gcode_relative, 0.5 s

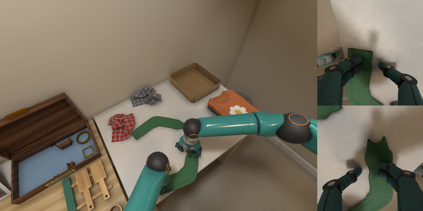R 540 27 819, 0 0 -100, -77 -64 1, 37, tips 0 -27 145, 12 26 147, -12 26 147. L 505 200 819, 0 0 -100, 99 -15 0, 37, tips 0 28 146, 12 -26 147, -12 -26 146. Base. Camera 362 244 1545, 55 -27 -79, -53 -84 -8

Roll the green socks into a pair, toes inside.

T1 G91 G1 X-0.6 Y-0.8 Z-2.7 A0.0 B0.0 C0.0 S29.1
T1 M100 (thumb) 0.0 4.1 0.0
T1 M100 (index) 0.0 -4.7 -0.4
T1 M100 (middle) 0.0 -4.6 -0.4
T2 G91 G1 X0.0 Y0.1 Z-2.0 A0.0 B0.0 C0.0 S28.5
T2 M100 (thumb) 0.0 -4.5 0.5
T2 M100 (index) 0.0 4.0 -0.1
T2 M100 (middle) 0.0 4.4 -0.2
